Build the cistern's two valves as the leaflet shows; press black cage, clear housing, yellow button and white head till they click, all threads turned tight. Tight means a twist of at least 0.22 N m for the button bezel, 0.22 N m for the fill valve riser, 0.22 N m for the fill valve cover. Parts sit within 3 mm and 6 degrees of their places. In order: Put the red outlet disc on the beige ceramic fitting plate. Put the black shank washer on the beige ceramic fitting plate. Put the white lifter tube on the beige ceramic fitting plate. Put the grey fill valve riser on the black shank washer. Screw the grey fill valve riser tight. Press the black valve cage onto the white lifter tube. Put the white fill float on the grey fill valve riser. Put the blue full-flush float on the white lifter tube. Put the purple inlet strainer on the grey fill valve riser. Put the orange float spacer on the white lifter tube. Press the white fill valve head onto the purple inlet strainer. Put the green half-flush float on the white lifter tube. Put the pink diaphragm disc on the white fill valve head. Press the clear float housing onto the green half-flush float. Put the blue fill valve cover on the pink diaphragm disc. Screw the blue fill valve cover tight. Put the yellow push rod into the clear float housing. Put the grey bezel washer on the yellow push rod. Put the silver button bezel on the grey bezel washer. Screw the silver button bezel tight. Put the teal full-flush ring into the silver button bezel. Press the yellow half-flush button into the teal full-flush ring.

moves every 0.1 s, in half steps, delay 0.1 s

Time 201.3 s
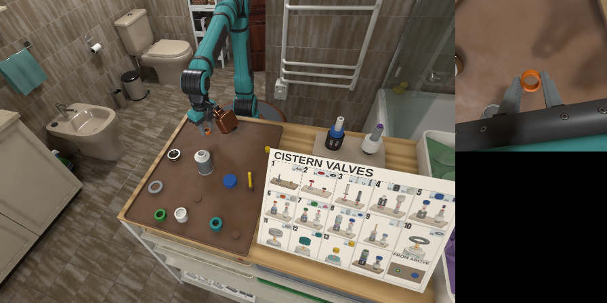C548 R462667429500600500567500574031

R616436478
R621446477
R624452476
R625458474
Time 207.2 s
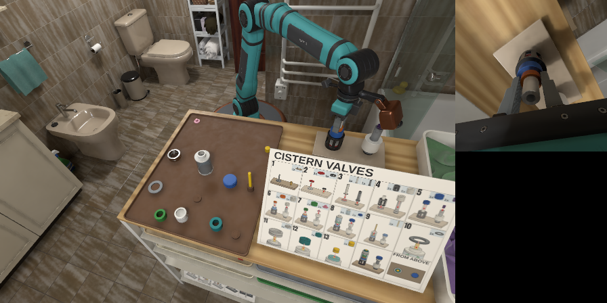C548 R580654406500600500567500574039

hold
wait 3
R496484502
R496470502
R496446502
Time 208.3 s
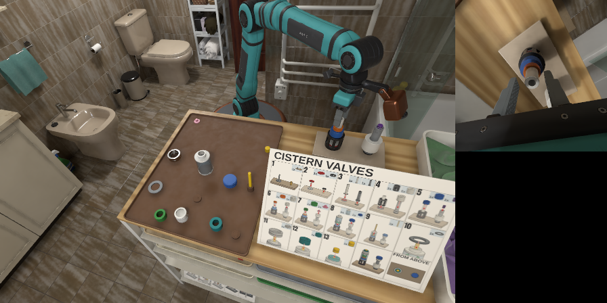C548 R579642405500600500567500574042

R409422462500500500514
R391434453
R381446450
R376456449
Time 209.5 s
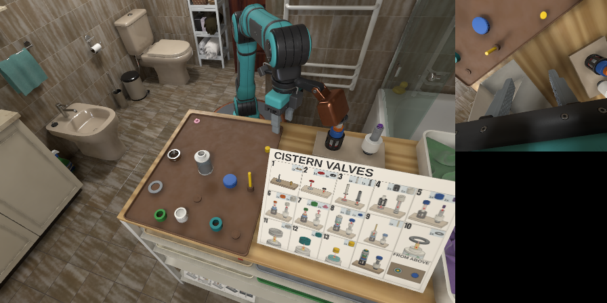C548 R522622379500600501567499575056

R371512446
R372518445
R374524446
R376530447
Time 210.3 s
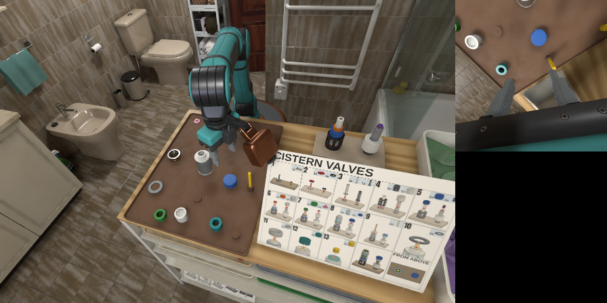C548 R481631360500600500567499574056

R389564452
R395574453
R400580457
R409588462
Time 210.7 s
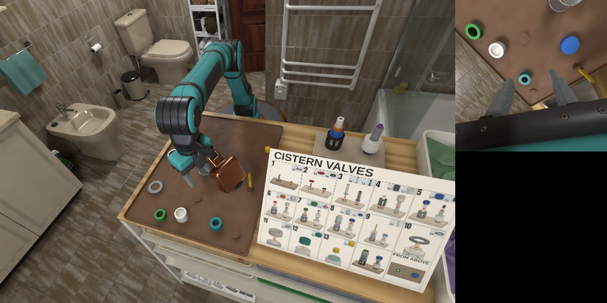C548 R460644350500600501567499574056

R418592465
R433586472
R448574478
R466554487
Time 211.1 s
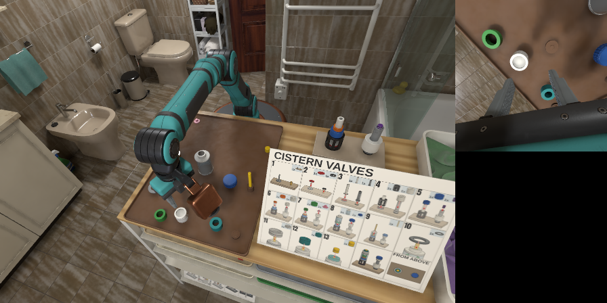C548 R446659344500600501567499574056

R478536494
R489518498
R497506501
hold
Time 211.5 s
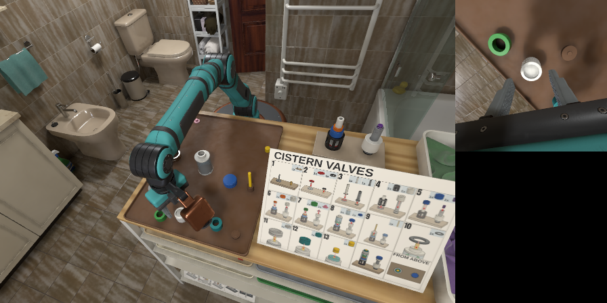C548 R442666342500600500567500574056

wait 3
R503498502
R506498501
hold
R505496503
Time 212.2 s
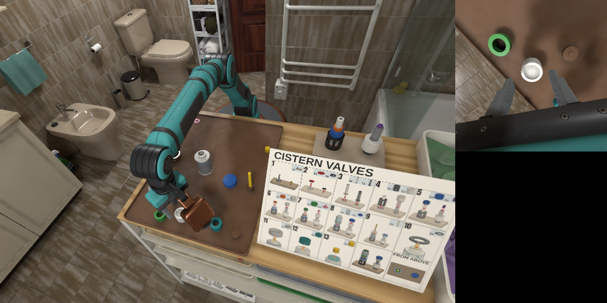C548 R443666342500600500567500574056

hold
hold
hold
R501506503
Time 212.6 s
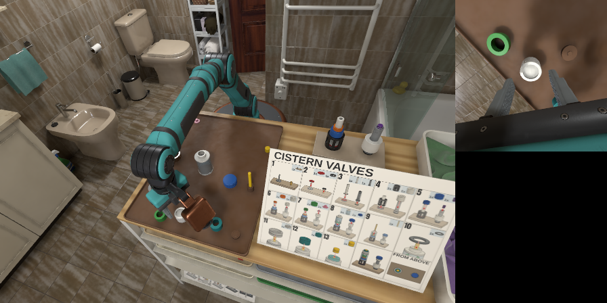C548 R443666342500600500567500574056

R501518503
R501538503
R501552503
R501556503
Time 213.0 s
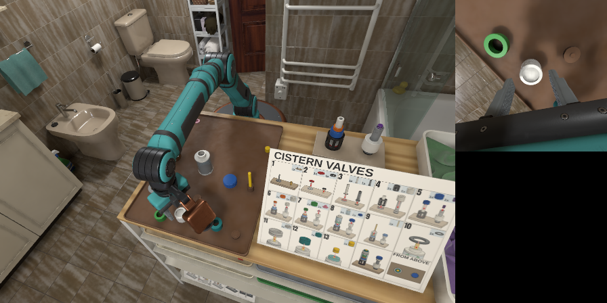C548 R443672343500600500567500574056

R502550501
R503534502
R503520502
R502508504
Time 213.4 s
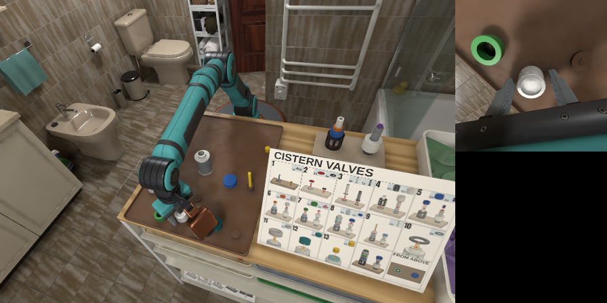C548 R443679342500600501567500574056

R501502503
hold
hold
R502496501498500499472
hold
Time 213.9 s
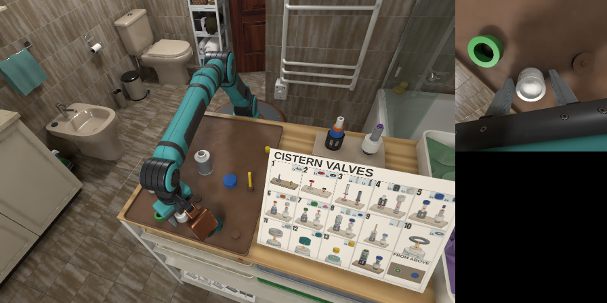C548 R443680343500600500567500574056

hold
hold
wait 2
R502486504
R502472504
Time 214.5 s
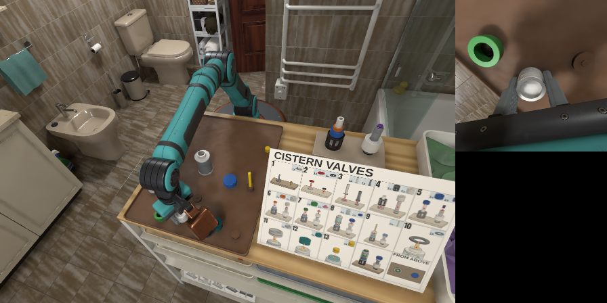C548 R443680342500600500567500574039

R504444505
R508418507
R518394513
R532380521
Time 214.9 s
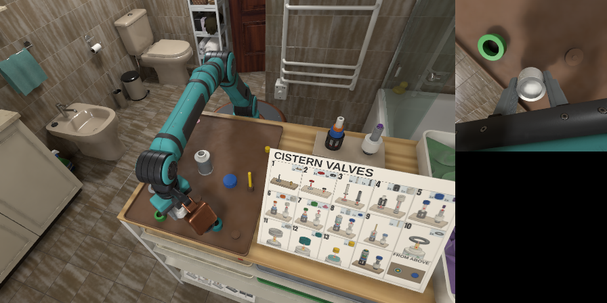C548 R444668343500600500567500574039

R550378533
R566384542
R578394549
R586402554
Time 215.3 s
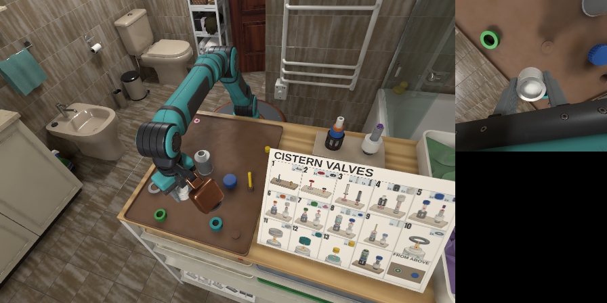C548 R453649349500600499567500574039

R595412559
R599420561
R605428563
R607434562
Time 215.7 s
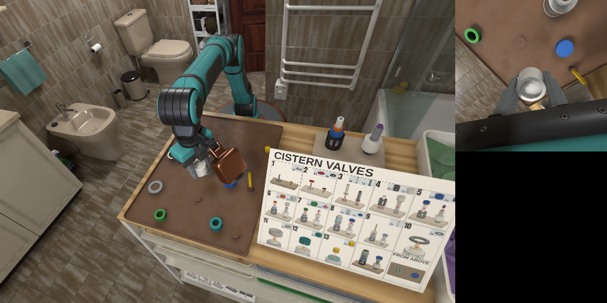C548 R469635359500600500567500574039

R612440562
R615446562
R617452561
R619454558
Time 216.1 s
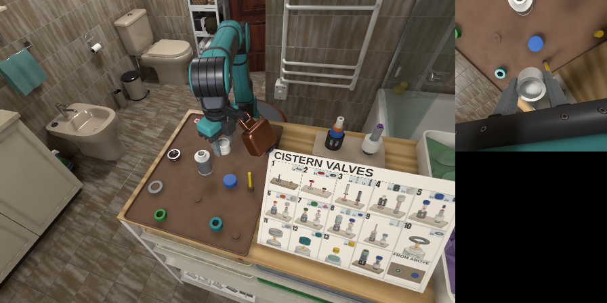C548 R486627368500600500567500575039

R621460554
R623462552
R624468551
R625470549
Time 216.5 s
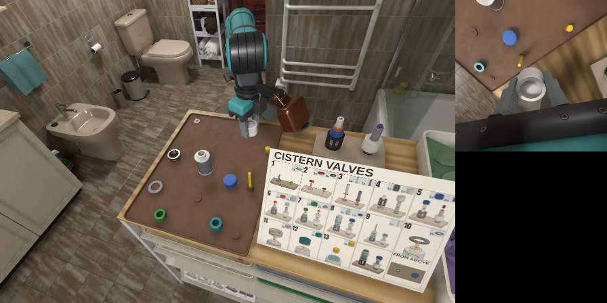C548 R509620379500600500567500574039

R627474545
R629478542
R630484536
R632486532
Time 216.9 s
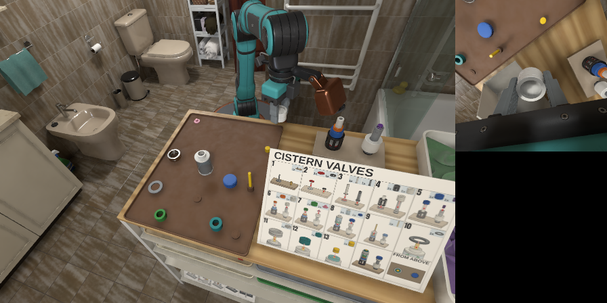C548 R530616386500600500567500574039

R631490530
R632494528
R633500524
R635504520
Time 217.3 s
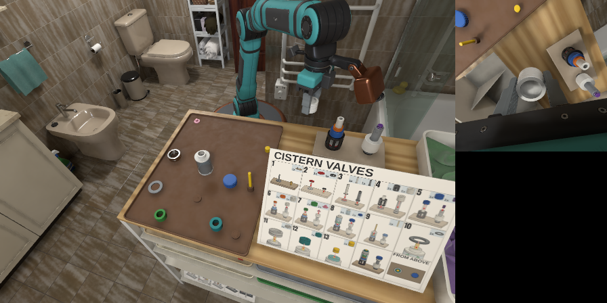C548 R553615391500600500567501574039

R634508517
R635514516
R634522513
R633528512
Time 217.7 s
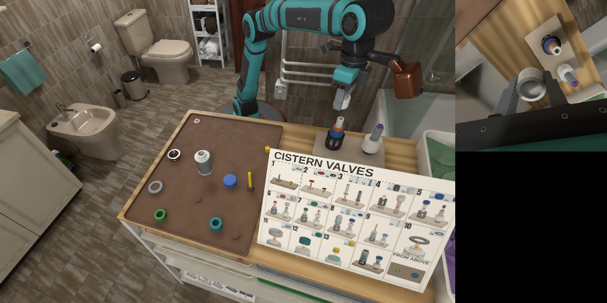C548 R576618393500600500567500574039

R629538510
R624550507
R613564507
R597576505
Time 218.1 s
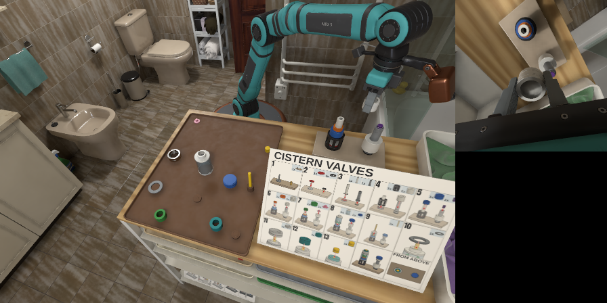C548 R598626395500600500567500575039

R571580505
R545574503
R521558503
R508540502
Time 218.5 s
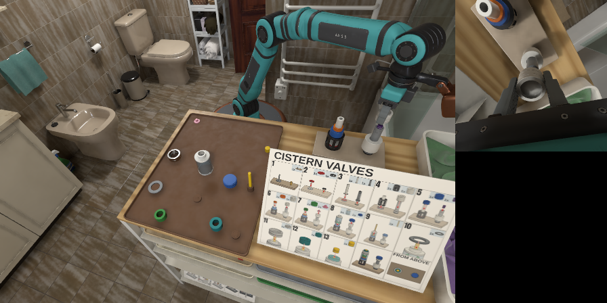C548 R608640395500600500567500574039

R502520501
R499508502500500500500
hold
hold
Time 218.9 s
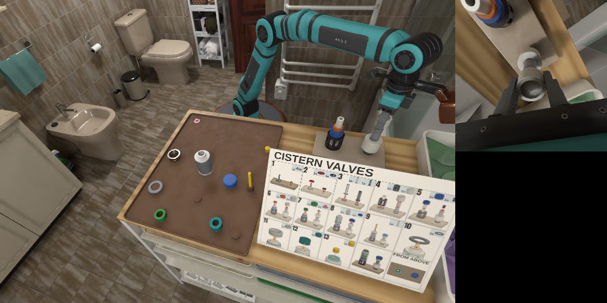C548 R609643395500600500567500574039

hold
hold
hold
R495496501
R493496500
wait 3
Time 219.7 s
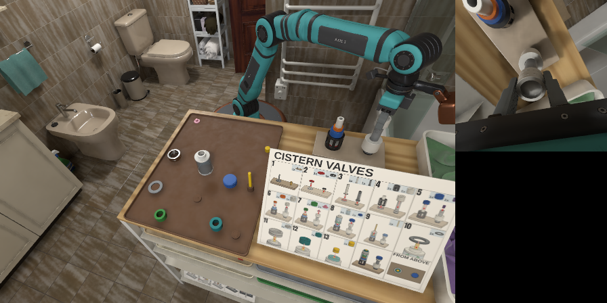C548 R608643395500600500567500574039

hold
R499500502
R499504502
R499508502
R499508502
R496508502
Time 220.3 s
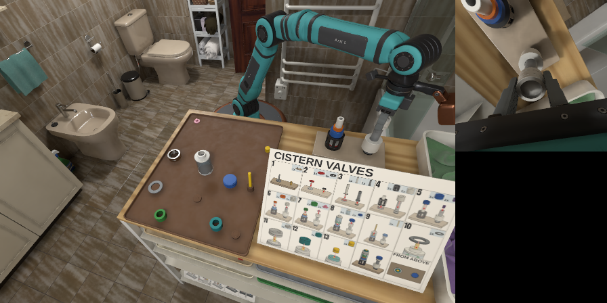C548 R608644395500600500567500574039

R496508502
R496508502
R499506502
hold
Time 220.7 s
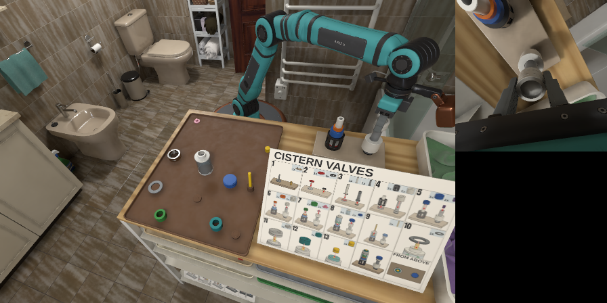C548 R608646395500600500567500574039

R497504501
hold
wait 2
R499508502
R499514502
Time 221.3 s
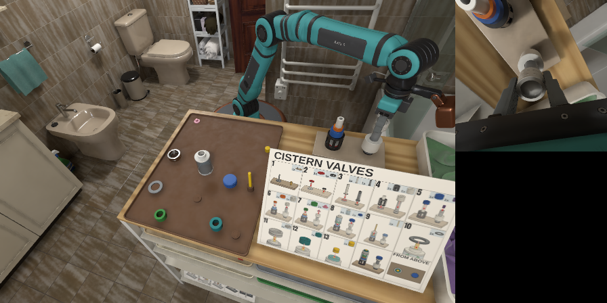C548 R608646395500600500567500575039

R499518502
R500520500
R500524500
R500526500
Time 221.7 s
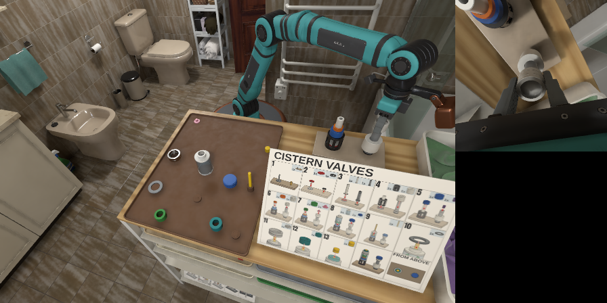C548 R608647395500600499567500574039

R500524500
R500518500
R500514500
R499508502
R497504501
R497498501
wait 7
R499498502500500500511
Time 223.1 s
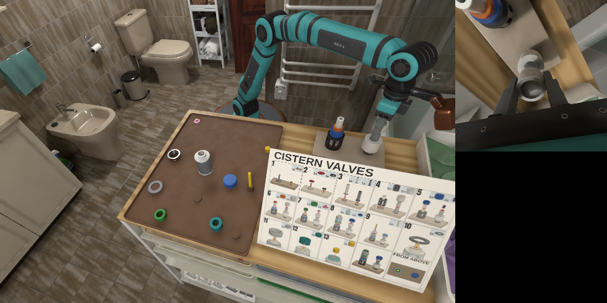C548 R608648395500600500567500574039

hold
hold
R496496502
hold
hold
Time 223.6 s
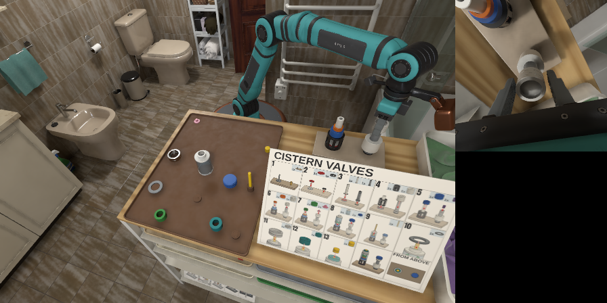C548 R608648395500600500567500574050

hold
R498486503
R496472502
R495444501
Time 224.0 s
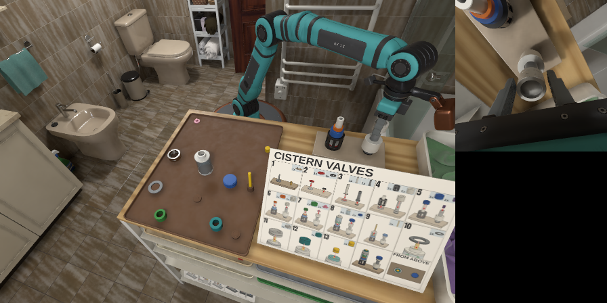C548 R608647395500600500567500574050

R487422499500502500500
R467402492500504500500
R443398487500508500500
R415406479500512500500
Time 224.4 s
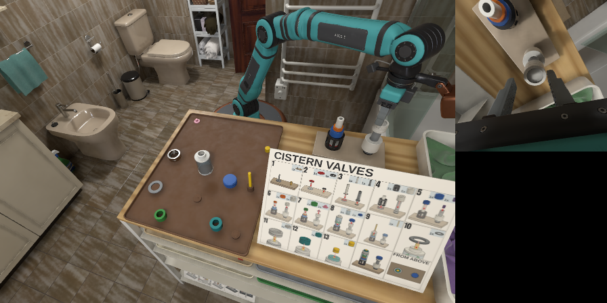C548 R604632394500600500568500573050

R395420477500514500504
R379438472500516500500
R373454471500516500500
R368468468500518500500
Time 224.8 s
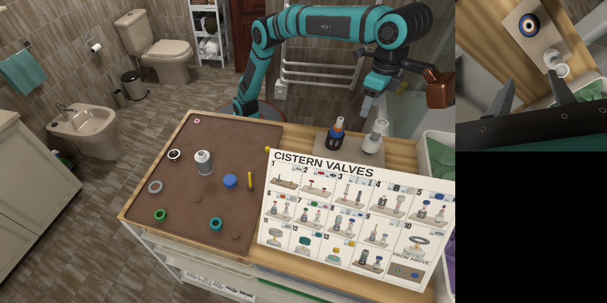C548 R585621389500600500574500567054

R366476467500518500500
R364484465499518502500
R363490467499518502500
R365496468499518502500
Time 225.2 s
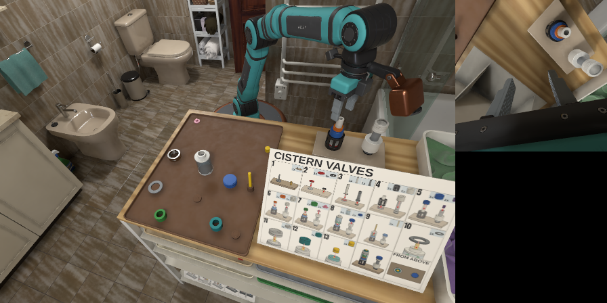C548 R563618382500600500581500558054

R365502468500518500500
R366506467500518500500
R364512465499518502500
R366514467499518502500
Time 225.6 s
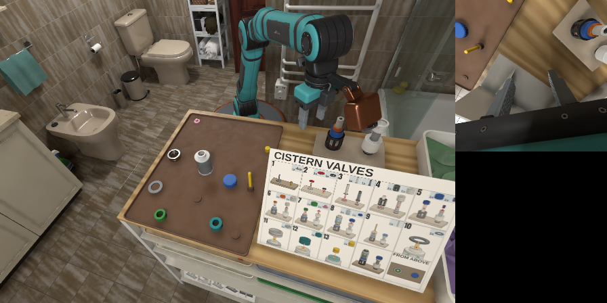C548 R540619376501600500587499549054

R365518468499516502500
R368520468500516500500
R368524468499518502500
R370526469499518502500
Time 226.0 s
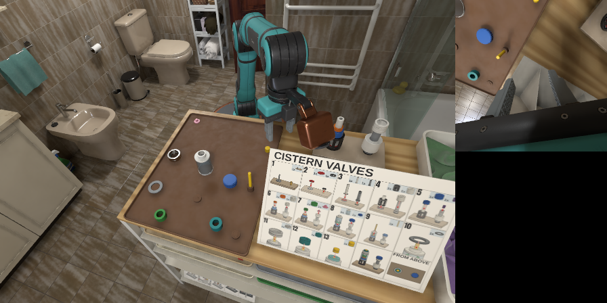C548 R518623370501600500592499540054

R370530469501518503500
R370532469502516501500
R372536468500518500500
R374538469499518502500
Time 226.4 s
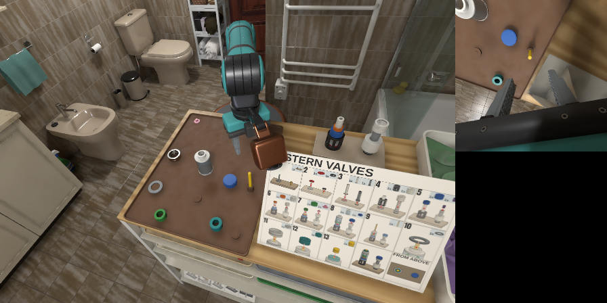C548 R496629363501600501595499530054

R374540469499518502500
R374544469499516502500
R376546470499516502500
R378550471499516502500
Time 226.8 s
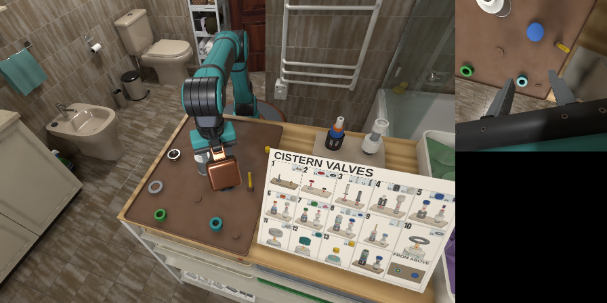C548 R474636358501600500598499520054

R380552470499516502500
R380556470499516502500
R383560470500516500500
R386564472500516500500
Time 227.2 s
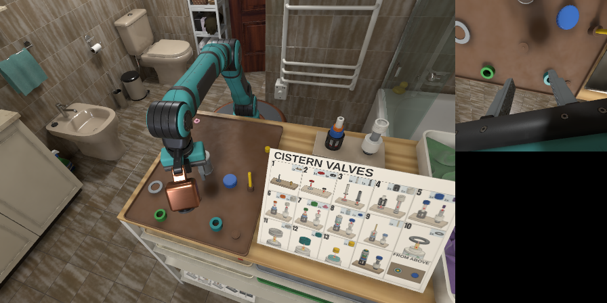C548 R454646352501600500599499511054

R388568473500516500500
R394572474501514503500
R399574477501514503500
R415570479499512502500
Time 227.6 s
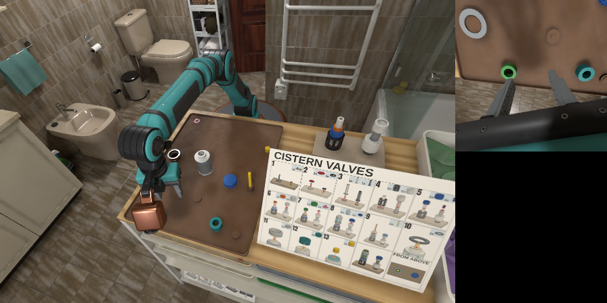C548 R435659347501600500600499502054

R432560485499510502500
R452542490
R471526494
R488514497
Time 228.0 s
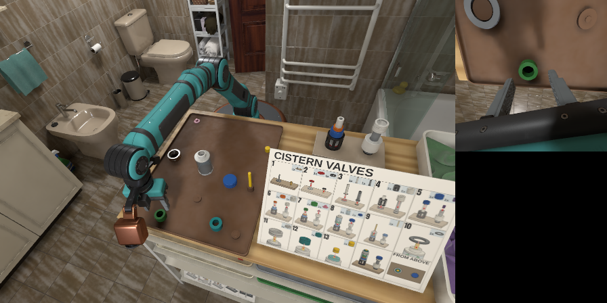C548 R425668344500600500600500497054

hold
R499500502500502500500
R501496503
hold
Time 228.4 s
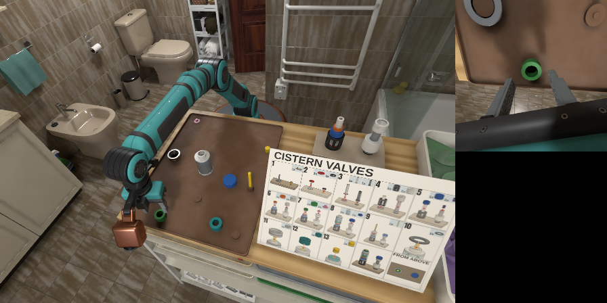C548 R424669344500600500600500497054

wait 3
R505496503
hold
R505496503
hold
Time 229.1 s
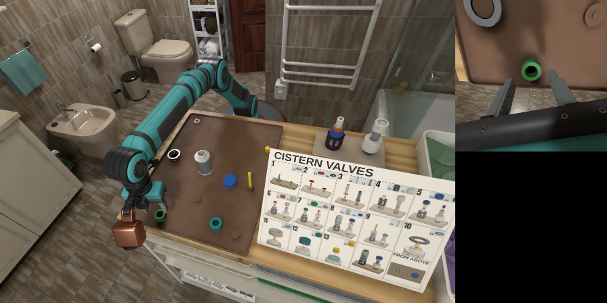C548 R425669344500600500600500496054

hold
R502504504
R502514504
R501530503
R501542503
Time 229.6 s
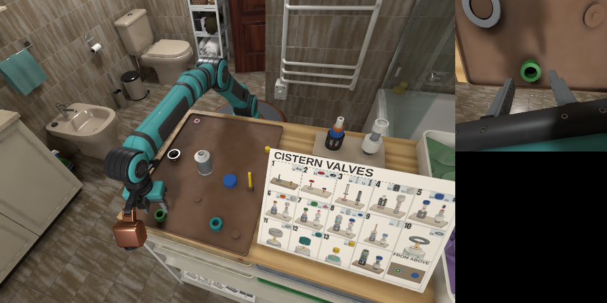C548 R425670344500600500600500496054

R501544503
R501538503
R502524501
R502516501
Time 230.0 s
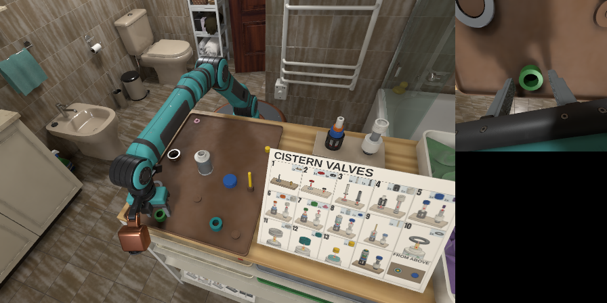C548 R425678344500600500600500496054

hold
hold
hold
R502496504500500500472
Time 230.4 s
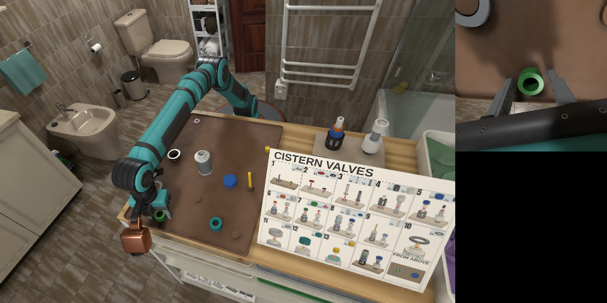C548 R425680344500600500600500496054

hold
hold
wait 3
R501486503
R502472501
